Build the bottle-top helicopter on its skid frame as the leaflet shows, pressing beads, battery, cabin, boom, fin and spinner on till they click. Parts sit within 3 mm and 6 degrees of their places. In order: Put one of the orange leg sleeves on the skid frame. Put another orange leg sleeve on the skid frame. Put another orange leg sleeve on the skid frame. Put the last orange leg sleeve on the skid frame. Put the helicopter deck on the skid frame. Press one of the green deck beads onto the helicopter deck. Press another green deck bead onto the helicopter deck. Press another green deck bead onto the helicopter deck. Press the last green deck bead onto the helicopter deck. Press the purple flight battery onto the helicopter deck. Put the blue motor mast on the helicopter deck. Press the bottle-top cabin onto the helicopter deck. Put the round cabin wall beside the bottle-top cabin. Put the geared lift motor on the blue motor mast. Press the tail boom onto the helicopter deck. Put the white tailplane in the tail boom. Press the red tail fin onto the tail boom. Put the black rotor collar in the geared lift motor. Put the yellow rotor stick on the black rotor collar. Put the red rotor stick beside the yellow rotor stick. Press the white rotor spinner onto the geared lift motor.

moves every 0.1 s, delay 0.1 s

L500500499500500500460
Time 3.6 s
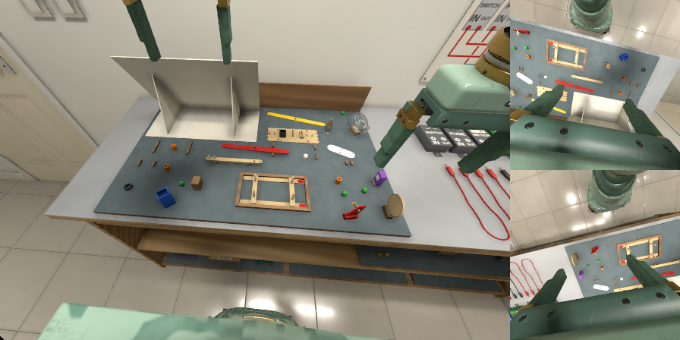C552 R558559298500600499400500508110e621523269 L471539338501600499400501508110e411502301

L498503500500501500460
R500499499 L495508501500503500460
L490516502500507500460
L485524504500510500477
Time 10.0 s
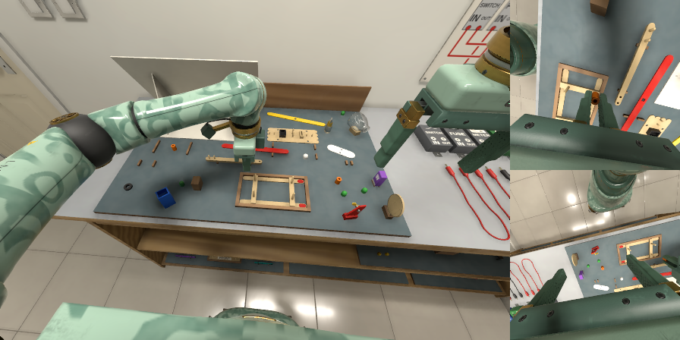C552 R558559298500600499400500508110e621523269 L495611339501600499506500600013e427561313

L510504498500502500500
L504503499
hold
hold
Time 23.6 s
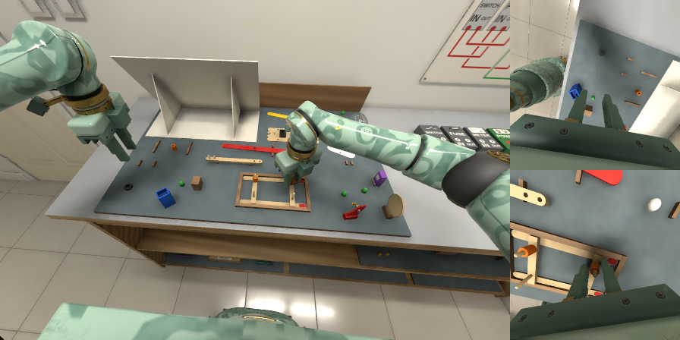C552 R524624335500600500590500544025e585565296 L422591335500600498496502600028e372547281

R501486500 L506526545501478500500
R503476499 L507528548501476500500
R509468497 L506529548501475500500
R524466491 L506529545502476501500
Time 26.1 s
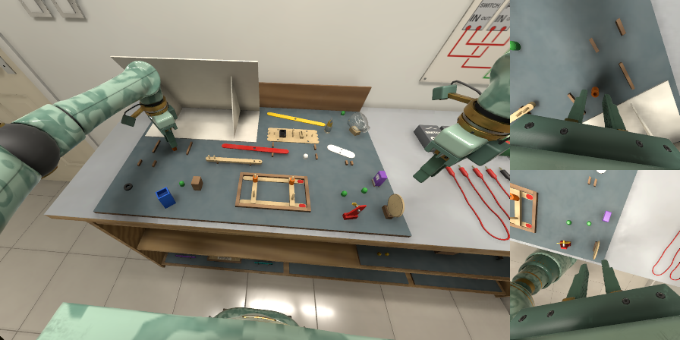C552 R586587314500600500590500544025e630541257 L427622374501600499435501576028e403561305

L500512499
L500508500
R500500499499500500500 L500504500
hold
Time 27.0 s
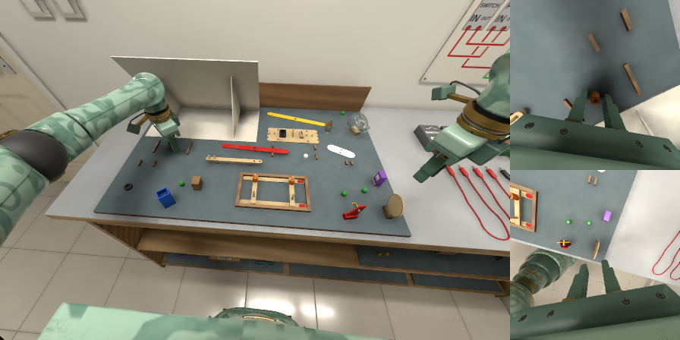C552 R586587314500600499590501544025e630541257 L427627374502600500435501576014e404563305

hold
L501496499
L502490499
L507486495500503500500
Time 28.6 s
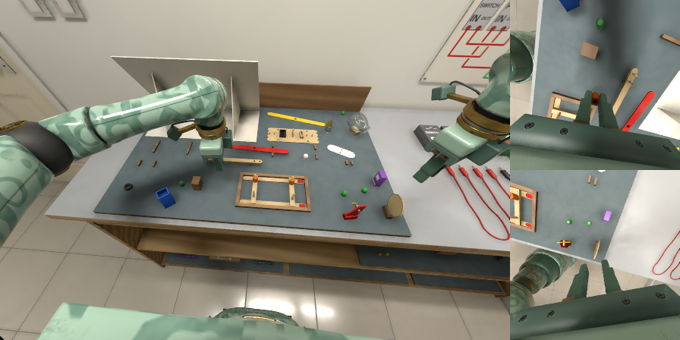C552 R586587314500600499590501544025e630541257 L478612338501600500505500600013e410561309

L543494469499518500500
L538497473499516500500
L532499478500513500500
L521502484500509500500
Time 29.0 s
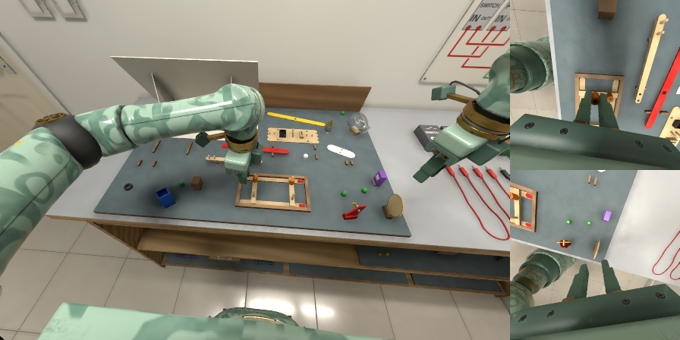C552 R586587314500600499590501544025e629541257 L494611326500600499528501596013e422560312

L512504490500506499500
L506504495
hold
hold
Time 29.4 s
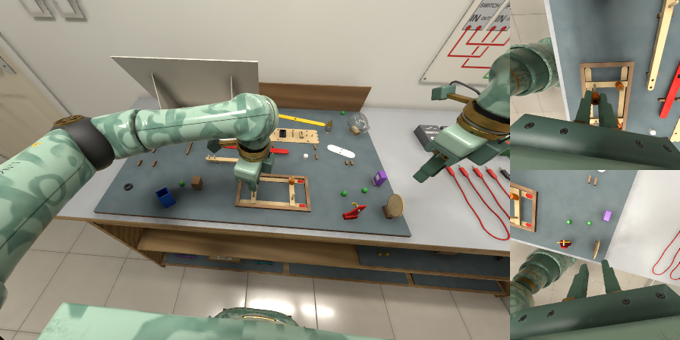C552 R586587314500600499590501544025e630541257 L497612324501600499533501594013e425562312

hold
L499501500
L499503500500500501500
L499505499
L499505499
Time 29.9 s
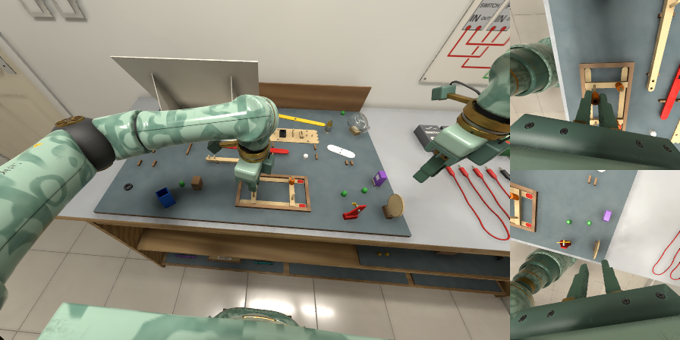C552 R586587314500600499590501544025e630541257 L497613324500600499533501594013e425562312

L499505499
L499505499
L499505499
L499505500
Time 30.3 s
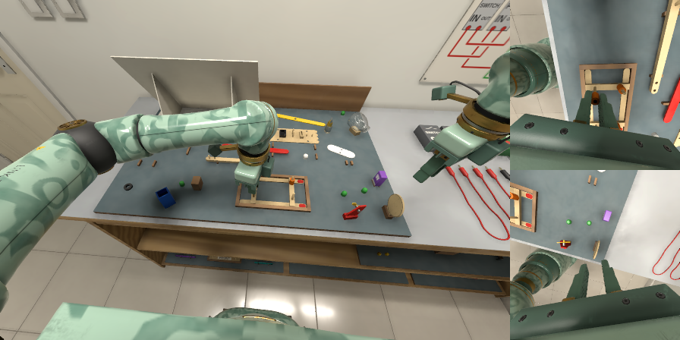C552 R586587314500600499590501544025e630541257 L497616324500600499533501594013e424564312

L500504500
L500504499
L500505499
L500505500
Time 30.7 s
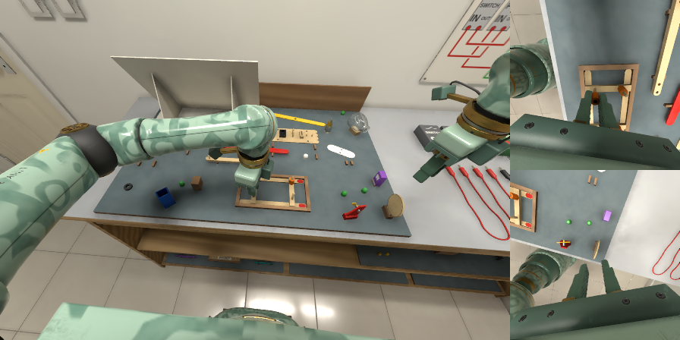C552 R586587314500600499590501544025e630541257 L497617323500600499533501594013e425565311

L500505500
L500505499
L500505499
L499505500
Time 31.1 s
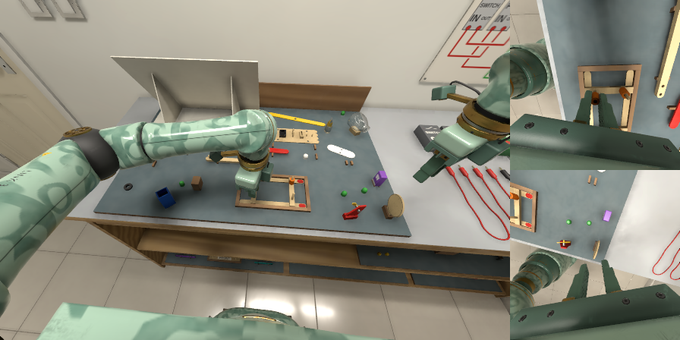C552 R586587314500600499590501544025e630541257 L497620323500600499533501594013e425567311

L499505500
L500505499
L500505499
L500504500
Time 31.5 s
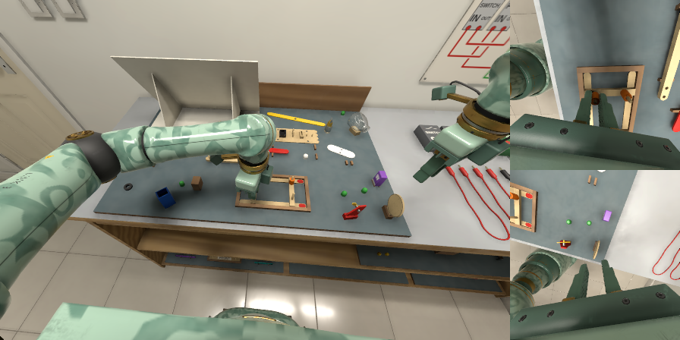C552 R586587314500600499590501544025e630541257 L497622323500600499533501594013e425568310

L500504500
L500504499
L500503499
hold
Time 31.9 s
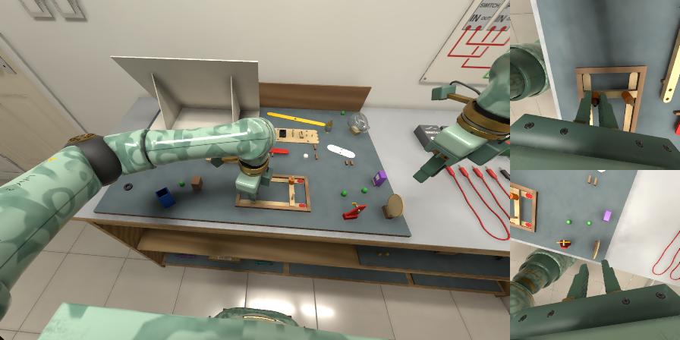C552 R586587314500600499590501544025e630541257 L497624323500600499533501594013e425569310

hold
R498498505500503500500 L500500500500500500511
R496495511500507501500
R494492519499511503500
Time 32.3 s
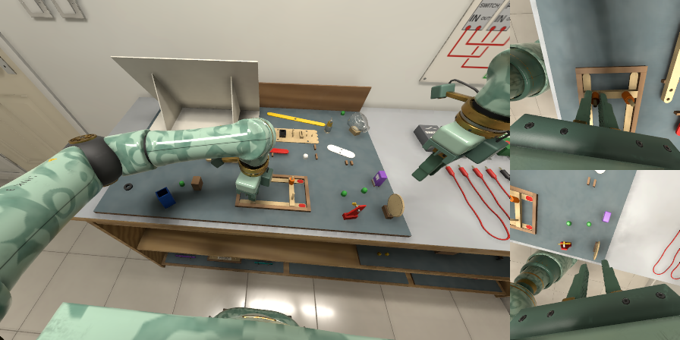C552 R585586316499600499591501541025e629541258 L497624324500600499533501594024e425570310

R492490526499515504500 L499499499
R489487535499519504500 L499494499e500500500
R486484542499523505500 L500488500
R484483545499525506500 L500481500
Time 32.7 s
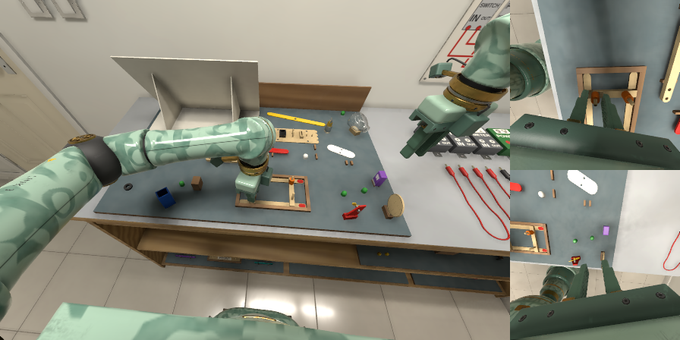C552 R581581331492600497599508513025e622540271 L497622323500600499533501594024e425569310

R485483546500526506500 L500473500
R485483546501526506500 L500464500
R485483546502526506500 L500458500
R486485545503525506500 L500456500
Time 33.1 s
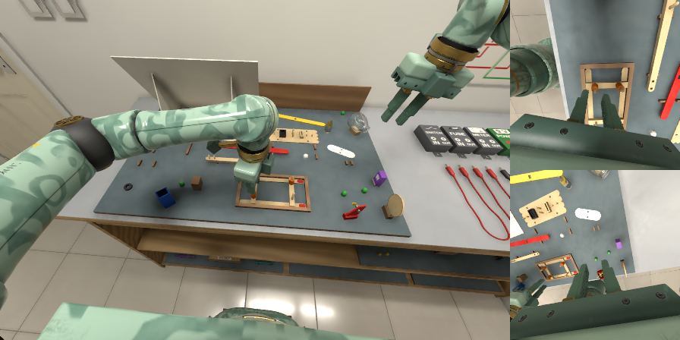C552 R574574350483598502595517475025e610538285 L497608324500600499533501594024e424558313

R487486543503523505500 L500458500
R490491536503520504500 L500466500
R492495529503516503500e479503515 L500474500e502483502
R495500519502510502500 L500485499
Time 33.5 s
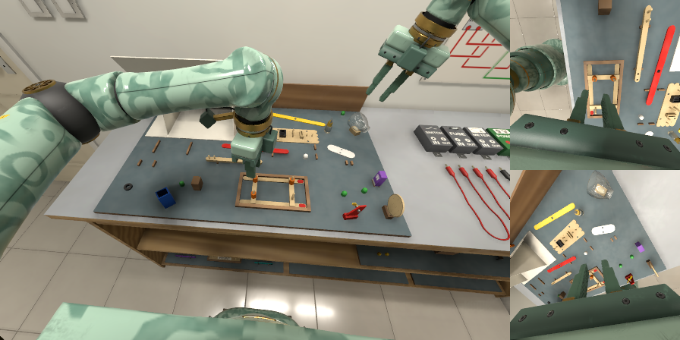C552 R569570366478597510583524449025e599537293 L497593324500600499533501594024e425547315

R498503510501505501500 L500495499
R499502504501503500500
hold
R500500499
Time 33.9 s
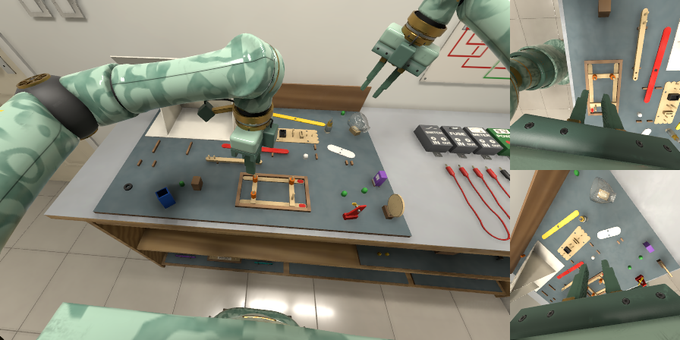C552 R568571369478597512580525445025e597538295 L497592324500600499533501594024e425546315

hold
R501500499501499500504 L500500500500501500515
R503500495502499498500 L501500501501504502500
R505503489503499496500 L503500503502507504500
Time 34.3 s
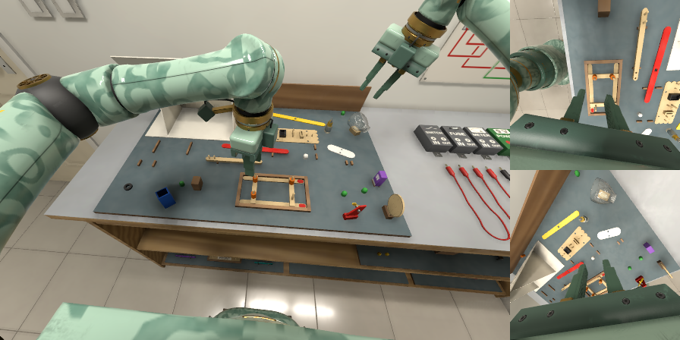C552 R569571368479597513580525446029e599539294 L497592324499600499535501594039e425546315

R510506481506498492500 L506501506504512507500
R514509474508497489500 L508501509505517509500
R518511466510497487500 L511501512508523512500
R520513459512497485500 L513501515510528513500
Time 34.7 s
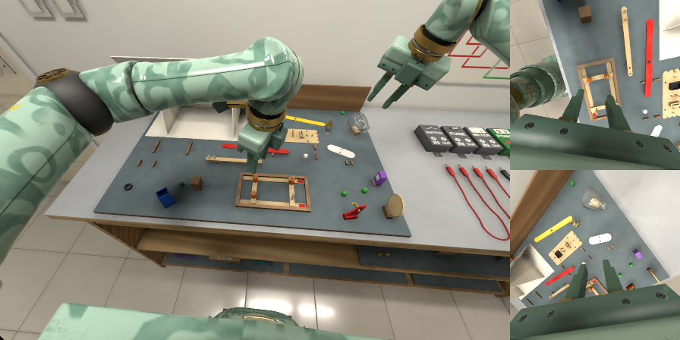C552 R575575358493597524585519452029e612543283 L500593328487599509557500582039e435544316

R522514456514497483500 L515501516512529513500e528507499
R522515456514497483500 L515501517514530512500
R520515459513498485500 L516501518516530510500
R519515462512499486500 L517501518517529508500e511518497
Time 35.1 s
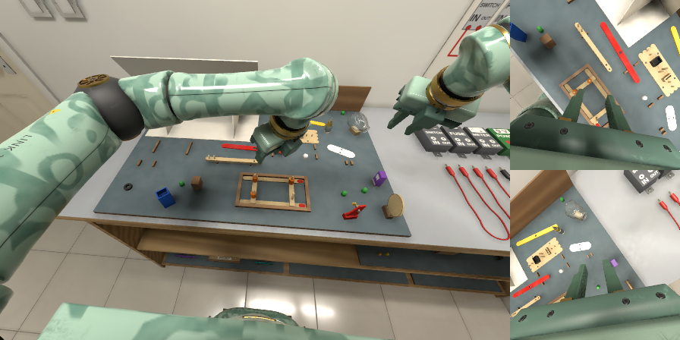C552 R583580342512590543590508457029e623546269 L506593335479593531584501554039e443547316

R515515469510499489500 L518501518517529506500e504520497
R511514476508499492500 L519500518518530505500e498527495
R506510486505500495500 L520500517518530502500e492530494
R503507493e503495492 L520501516519530500500e486531494
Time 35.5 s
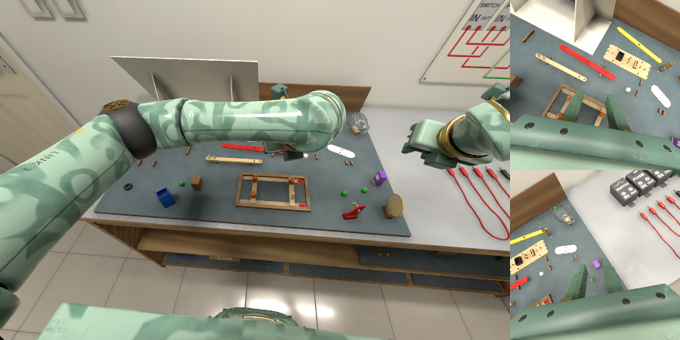C552 R589587330524579556591501459029e631548252 L515594344495578562600500508039e445559314

R501505497501500499500e502494497 L520502515518529499500e480523495
L519503514517527497500
L518504510514524496500
L514504507511519496500
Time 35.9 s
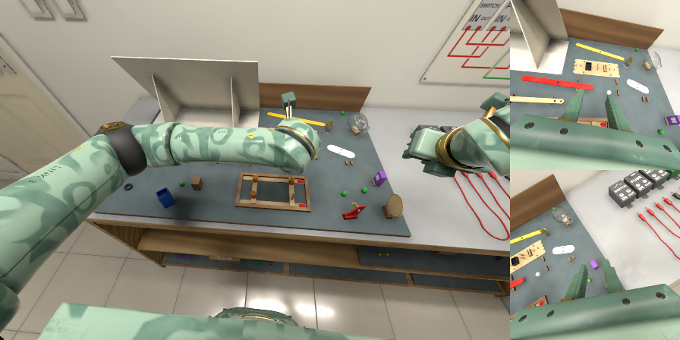C552 R590588329525578557591501459029e632547251 L523596350524561575595500469039e437565312

L509505504507512497500
L505506502504507498500
hold
L500501500
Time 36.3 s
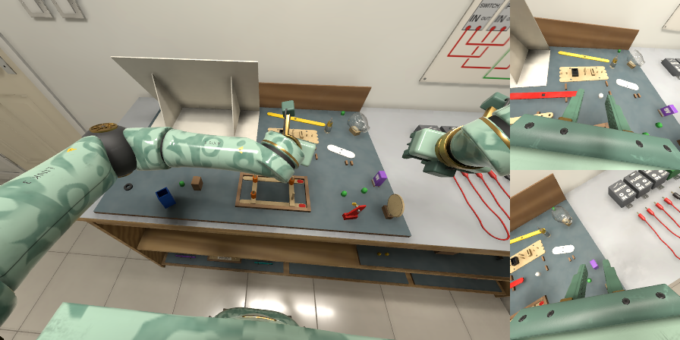C552 R590588329525579557591501459029e631547251 L526598351535555576591500458039e434566312

L499500499500501499500
hold
hold
hold
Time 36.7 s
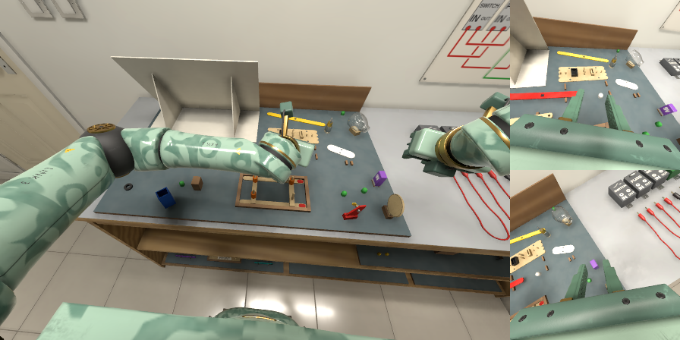C552 R590588329525579557591501459029e632547251 L526598351536555576590500457039e433566312

B502506504
B506515512
B511526520
L497500502 B515536527
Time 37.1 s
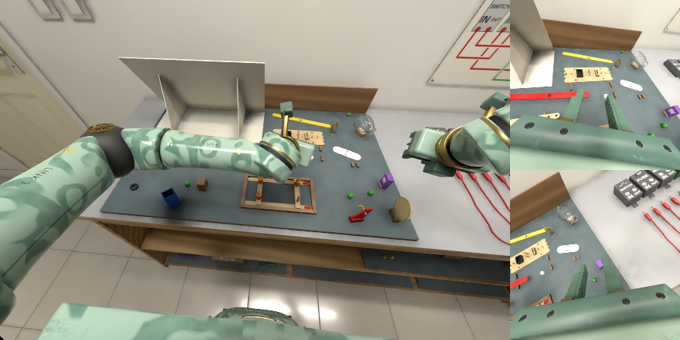C551 R589588329525579557591501459029e632547250 L526598351536555576590500457039e434566312

B518545533
B520553539
B522557543
B523560545
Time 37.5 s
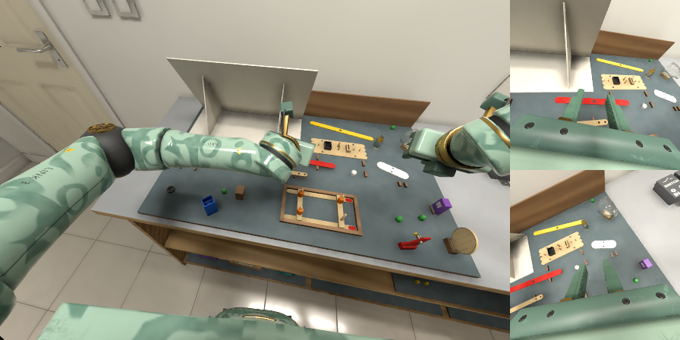C552 R590588329525579557591501459029e631547251 L526598351536555576590500457039e433566312

B523561545
B522559543
B522556542
B519549537
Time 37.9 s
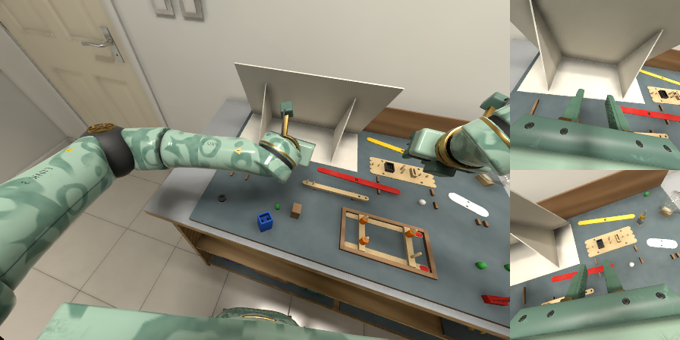C552 R590588329525579557591500459029e632547251 L526598351536555575590499457039e434566312

B517542531
R502499498500500500500 B513533524
B509522516
R501500498 B504510508
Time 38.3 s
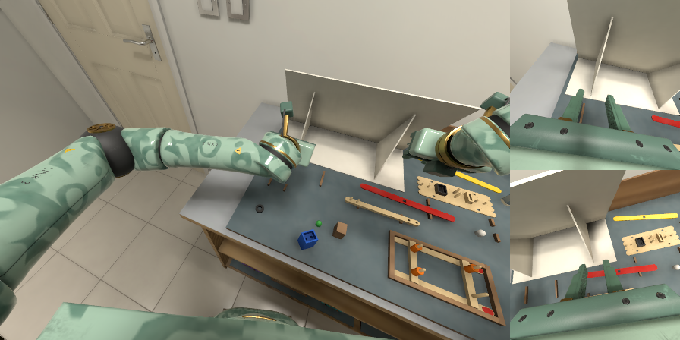C552 R590588329525579556591500459029e633547250 L526598351536555575590499457039e436566311

hold
hold
hold
hold
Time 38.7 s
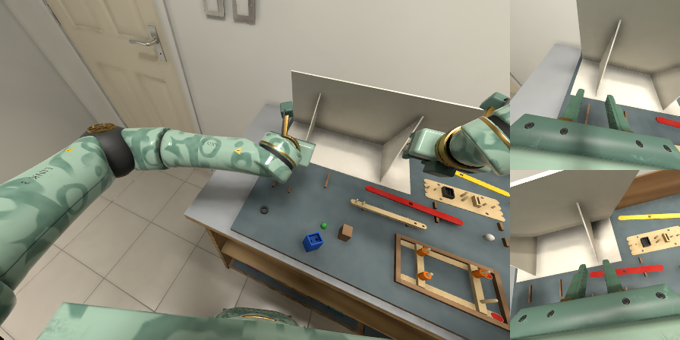C552 R589588329525579556591500459029e631547252 L526598351536555576590500457039e433566312

hold
hold
hold
hold
